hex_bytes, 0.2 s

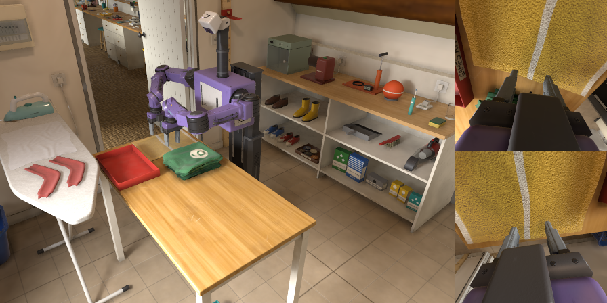R -409 908 1790, -4 100 -5, -75 -7 -66, 56. L -303 908 1659, -3 100 -6, 75 7 66, 56. Base. Camera 1763, 0 50 86, 100 0 0

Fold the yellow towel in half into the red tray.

7A878C84A85D7DE88564683082F85A79082589163E800800800
